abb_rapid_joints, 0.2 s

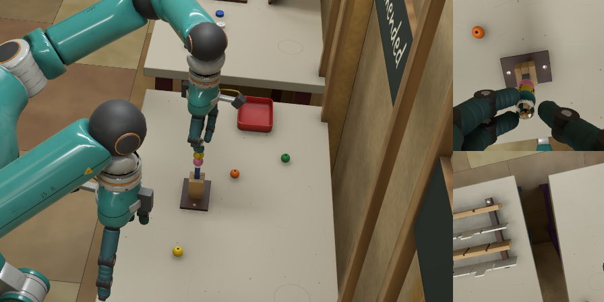R joints 166 73 -98 77 122 -115 -50, 498 -263 307, 0 0 -100, 0 100 0, 126, tips 0 -75 146, 12 74 147, -12 74 147. L joints 140 70 -79 96 -67 102 -34, 513 174 163, 0 0 -100, -6 -100 0, 15, tips 0 17 145, 12 -15 146, -12 -16 146. Torso joints 311. Base. Camera 741 -940 1150, -11 74 -66, 97 22 8
T_ROB_R: MoveAbsJ [165.9,73.4,-97.9,76.6,122.5,-115.1,-49.8], vmax, fine, tool0;
T_ROB_R: g_MoveTo 126.1;
T_ROB_R: Set_thumb [0.0,-74.9,145.6];
T_ROB_R: Set_index [11.5,73.6,146.7];
T_ROB_R: Set_middle [-11.5,73.6,146.7];
T_ROB_L: MoveAbsJ [140.0,69.6,-79.0,95.5,-66.6,101.6,-34.2], vmax, fine, tool0;
T_ROB_L: g_MoveTo 15.2;
T_ROB_L: Set_thumb [0.0,16.8,145.3];
T_ROB_L: Set_index [11.5,-15.4,146.0];
T_ROB_L: Set_middle [-11.5,-15.6,146.3];
Set_torso [310.6];
Set_base [0.0,0.0,0.0];

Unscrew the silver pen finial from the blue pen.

T_ROB_R: MoveAbsJ [165.8,73.5,-97.9,76.7,122.5,-115.0,-49.7], vmax, fine, tool0;
T_ROB_L: MoveAbsJ [138.3,69.6,-76.5,96.0,-67.5,102.6,-60.4], vmax, fine, tool0;
T_ROB_L: g_MoveTo 15.4;
T_ROB_L: Set_thumb [0.0,16.5,145.2];
T_ROB_L: Set_index [11.5,-14.9,146.0];
T_ROB_L: Set_middle [-11.5,-15.1,146.2];
